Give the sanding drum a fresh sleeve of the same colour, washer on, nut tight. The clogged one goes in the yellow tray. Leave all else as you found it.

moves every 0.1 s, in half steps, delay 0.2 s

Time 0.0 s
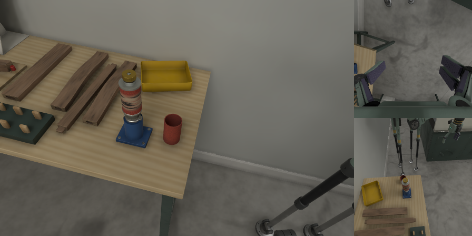C547 R537581250500600500510500400120e620543221

hold
B504497500
B515490500
B528481500
B536476500
B537475500
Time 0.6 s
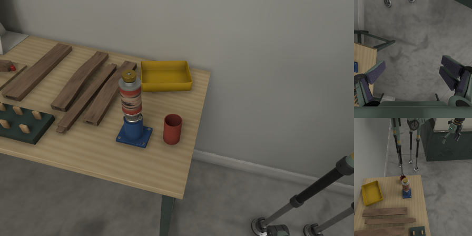C547 R531581253500600500510500400120e613543224

B531479500
B518488500
hold
hold
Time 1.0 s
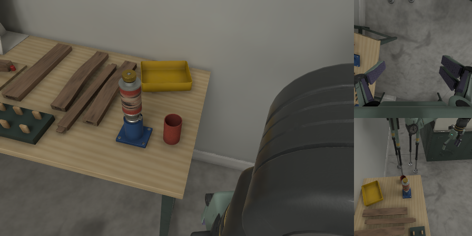C547 R516581261500600500509500400120e599543232

hold
hold
hold
hold
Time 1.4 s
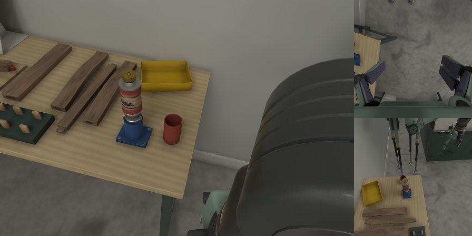C547 R518581261500600500510500400120e600543232

hold
R491498520501500504497
R483496542503500508490
R475496565504500511500
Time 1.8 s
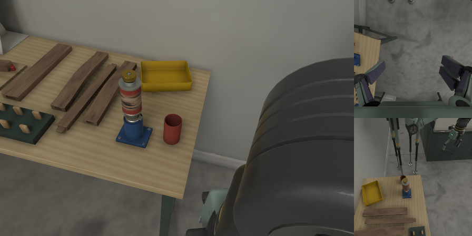C547 R517581262499600500510500400120e599543232

R468494585506500513486
R463492594507500515500
R463492594507500517491
R464492596507500517500e447514509
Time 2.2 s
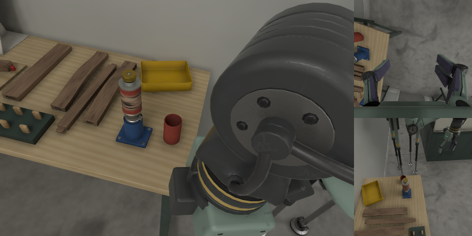C547 R510580279490599504509505401103e592542233

R462492596509500517489e443518510
R460494598509500517500
R462492598507500517489e443504520
R464492596507500519500e443504524
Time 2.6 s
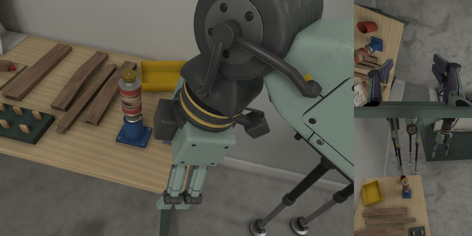C547 R503578298479597509509511401089e583543235

R464492596507500519489e444500528
R462492594507500517500e431516532
R462492596507500517489e431516536
R462496596509500517500
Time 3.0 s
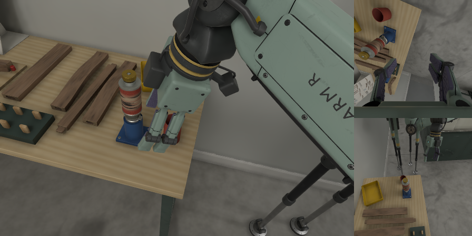C547 R494576321466593513507516402075e566544243

R463496594507500515491
R468500585503500506500e433504556
R473506576497500492495e425512568
R475510565493500481500
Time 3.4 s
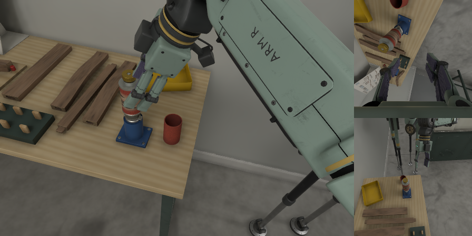C547 R487575339457589517505521402062e557543251

R476510563489500471496
R480510558487500470500
R482512558487500470496
R482512558487500470500
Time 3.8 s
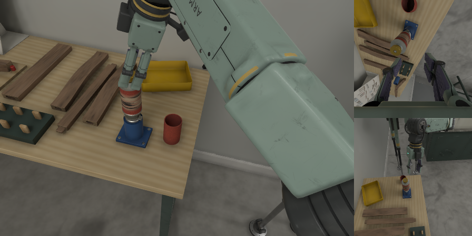C547 R481577354473596511508514401055e541543268

R483512552489500471500
R487510541492500479500
R490508526494500487500
R496504511
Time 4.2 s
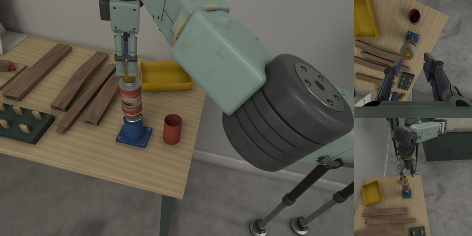C547 R477580366496600502510503401052e531542291

R499502504
R500500500
R500500500500500500500
hold
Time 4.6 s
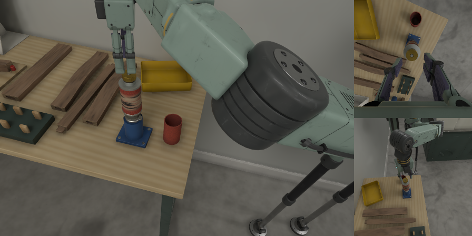C547 R476581368500600500510500401052e529543298

R500500500
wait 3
R503516504
R503530506500500500496
R503538504
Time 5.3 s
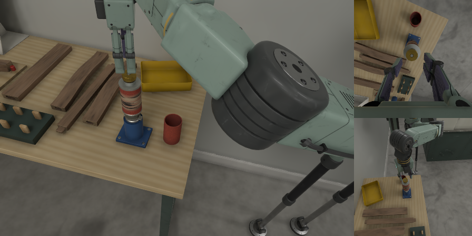C547 R477582368500600500510500401052e528544298

R503536504500500500493
R502532502
R500526502
R500516500
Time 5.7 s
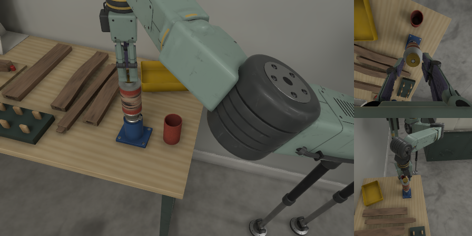C547 R477589369500600500510500401044e528547297

hold
hold
R500500500500500500460
R500500500500500500460
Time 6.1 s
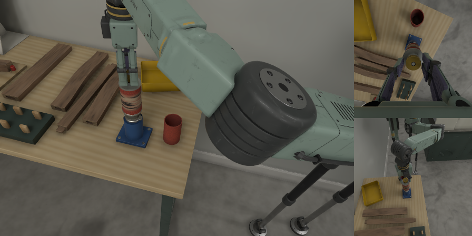C547 R477592369500600500510500401044e527548296

R500500500500500500460
R500500500500500500464
hold
hold
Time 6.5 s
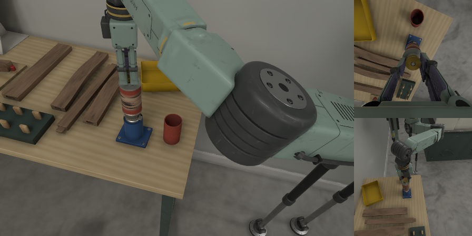C547 R477592369500600500510500401033e527548296

hold
hold
hold
hold
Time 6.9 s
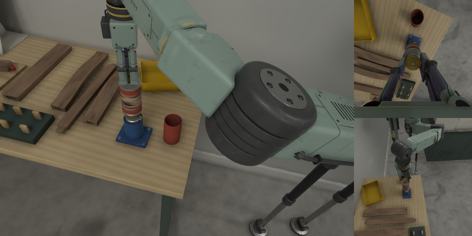C547 R477592369500600500510500401033e527548296

R500500500502456500500
R500500500502410500500
R500500500502392500500
R500500500500390500500
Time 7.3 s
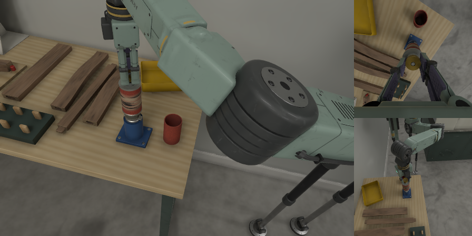C547 R477592369500600500542500409033e528547296

R500500500500390502500
R500500500500392502500
R500500500500392500500
R500500500500390502500e502496498
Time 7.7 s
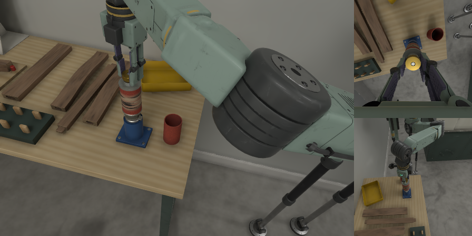C547 R477592369500600500591500458033e529544296

R502500500500392502500
R502500500500392502500
R502500500500390500500e500502498
R502500500500392500500
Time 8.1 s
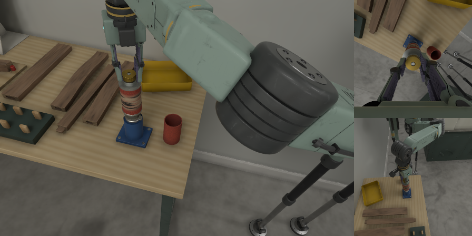C547 R477592369500600500592500539033e529542296

R502500500500390500500e502494500
R502500500500392500500e498506498
R502500500500394500500
R502500502500390500500e500500500
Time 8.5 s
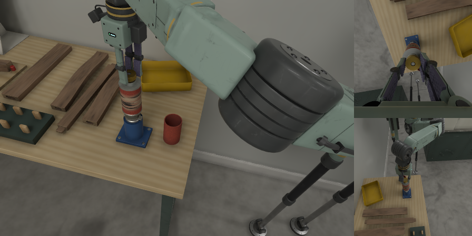C547 R477592369500600500526500597033e530542296

R502500502500392500500e496508499
R502500502500390500500
R502500502500392500500e502494502
R500500502500390500500e498506500
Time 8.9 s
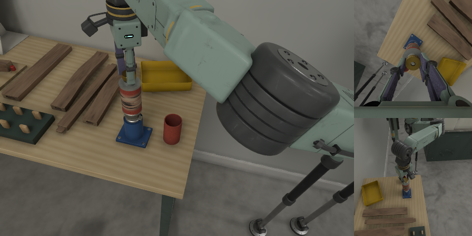C547 R477592369500600500447500585033e530542296

R500500502500392500500
R500500502500394500500
R500500502502390500500
R500500502502398500500
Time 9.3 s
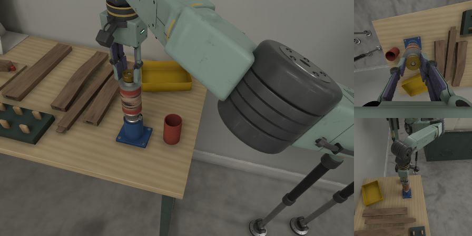C547 R477591369500600500404500529033e530541296

R500500502500438500500
R500500502500478500500
hold
hold
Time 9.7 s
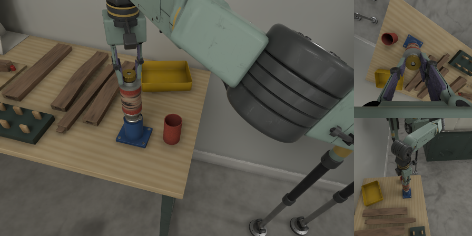C547 R477591369500600500404500471033e531537297

R500500502500508500510
R500500502500520500509
R500500500500554500500
R500500498500590500500
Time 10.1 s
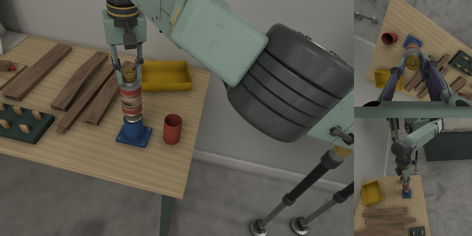C547 R477591369500600500403500476038e531537297

R498500498500606500500e487530496
R500500498500610500500
R500500500500610500500
R500500500500612500500
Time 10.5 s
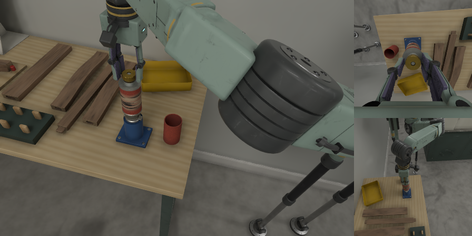C547 R477591369500600500408500538042e530541296

R500500500500608500500
R500500500498608500500
R500500500500610500500
R500500500500608500500
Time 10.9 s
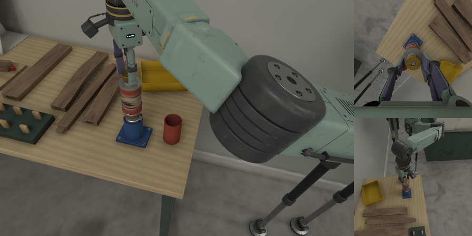C547 R477591369500600500467500594042e528546296

R498500500500610502500
R500500500500608502500
R500500500500610500500
R500500500500610500500
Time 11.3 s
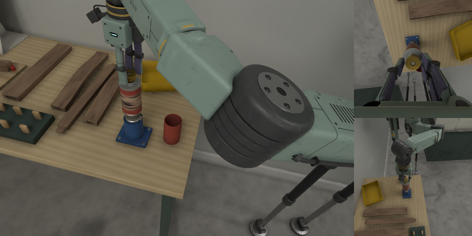C547 R477591369500600500555500583042e527550295

R500502500500610500500
R500502500498608500500
R500500500498612500500e501494504
R500500500500610500500
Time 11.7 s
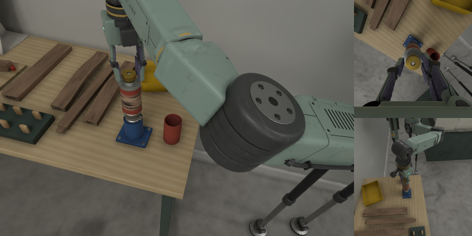C547 R477591369500600500597500526042e526552296

R500498500500610500500
R500500500500610500500
R500500500500608500500e500504498
R500500500500610500500e506484497
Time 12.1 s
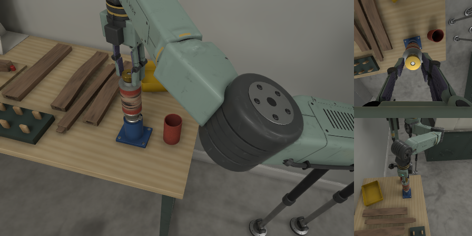C547 R477591369500600500579500438042e525553296

R500500500500608500500
R500500500500610500500
R500502500500612500500
R500500500500612500500
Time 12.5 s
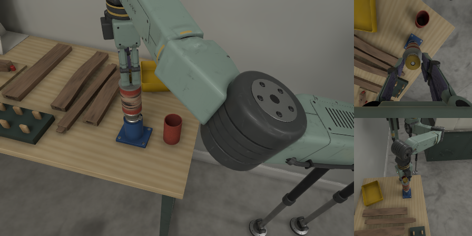C547 R477591369500600500519500402042e526552296

R500500500500610500500
R500500500500600500460
R500500500500556500460
R500500500500504500460
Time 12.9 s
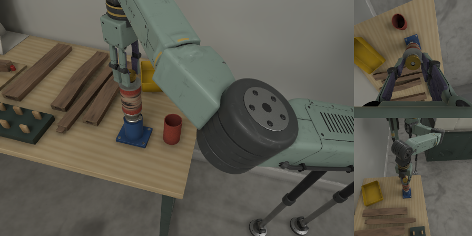C547 R477591369500600500434500425041e525555296

R500500500500450500500
R500498500500410500500
R500498500500394500500
R500498500500392500500
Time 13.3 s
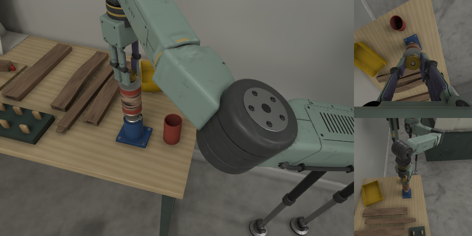C547 R477591369500600500449500414033e525555296

R500496500500390500500
R500496500500390500500
R500496500500390500500
R500496500500392500500
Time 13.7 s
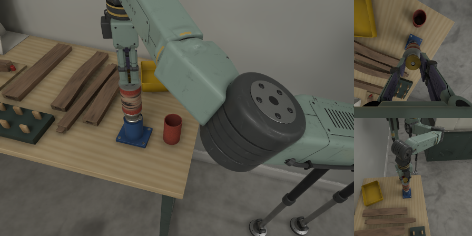C547 R477591369500600500538500407033e526551296

R500496500500390500500
R500496500500390500500
R500496500500390500500
R500496500500390500500
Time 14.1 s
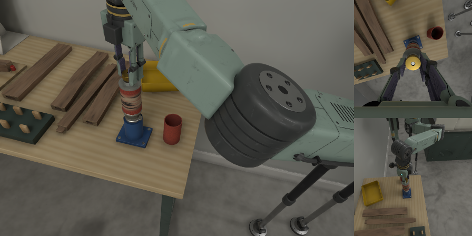C547 R477591369500600500593500465033e527548296

R500496500500392500500
R500496500502390500500
R500496500502390500500
R500496500500390500500
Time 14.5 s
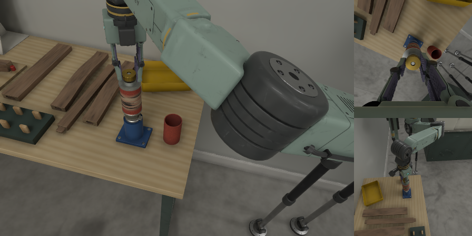C547 R477591369500600500594500535033e528545296

R500496500500392500500e502494502
R500496500502390500500e498502500
R500496500502392500500
R500496500502390500500e502496500
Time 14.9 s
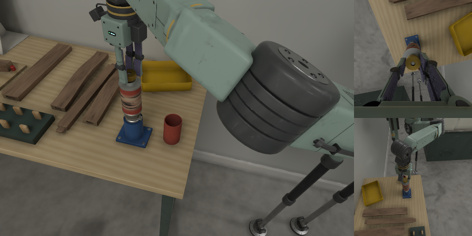C547 R477591369500600500528500596033e529542296

R500496500502390500500e498504498
R500496500502392500500
R500496500502392500500e500502498
R500496500500390500500e498506500
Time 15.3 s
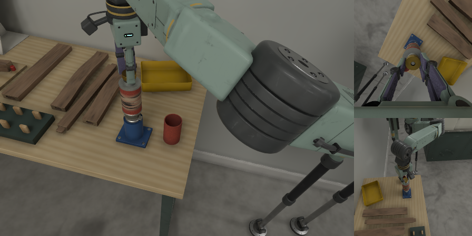C547 R477591369500600500457500590033e530542296

R500496500500392500500
R500496500500390502500
R500496500500390500500
R500496500500396500500
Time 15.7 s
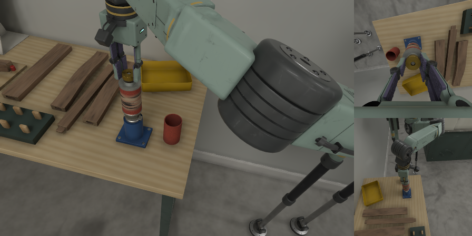C547 R477591369500600500405500531033e530541296

R500496500500436500500
R500496500500476500500
hold
hold
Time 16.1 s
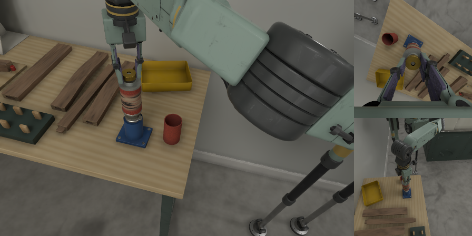C547 R477591369500600500404500472033e532537297

R500496500500506500510
R500498500500520500509
R500498500500554500500
R500502500500590500500
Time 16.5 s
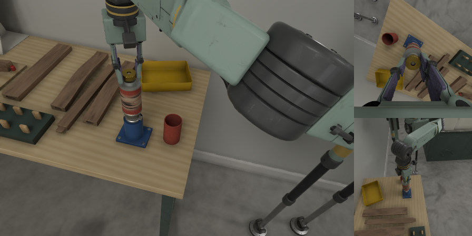C547 R477590369500600500403500477037e532537297

R500502500500606500500
R500502500500610500500
R500500500500608500500
R500500500500610502500
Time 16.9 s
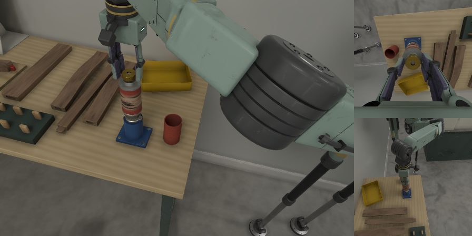C547 R477591369500600500408500539042e530540296

R500500500500610502500
R500500500498608500500
R500502500498608500500
R500500500500608500500
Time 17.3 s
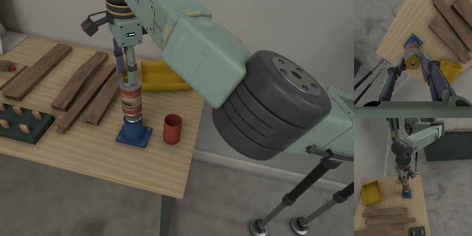C547 R477591369500600500467500594042e529544296

R500500498500610500500
R500500500500610500500
R500502500500610500500
R500500500500608500500
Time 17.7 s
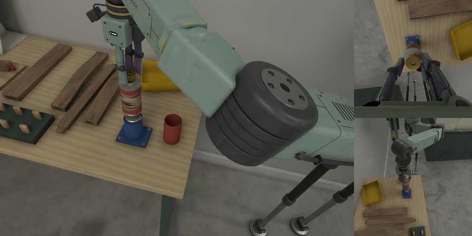C547 R477591369500600500556500583042e527549296

R500500500500608500500
R500500500500610500500
R500500500500610500500
R500500500500612500500e502494500
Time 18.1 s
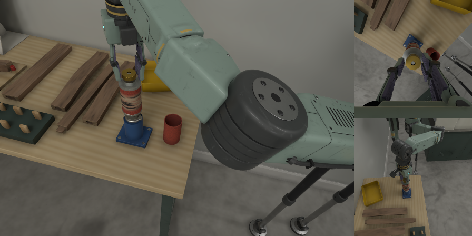C547 R477591369500600500599500517042e526552296

R500500500500610500500
R500500500500608502500
R500502502500608500500
R500500500500608500500e502494500
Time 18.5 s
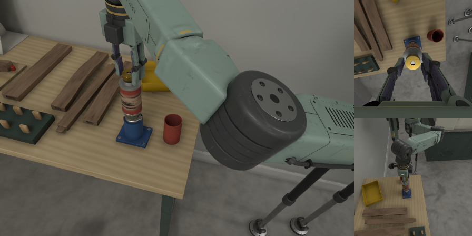C547 R477591369500600500579500438042e526552296

R500500500500612500500
R500500498500610502500
R500500500500608500500
R500500500498610500500
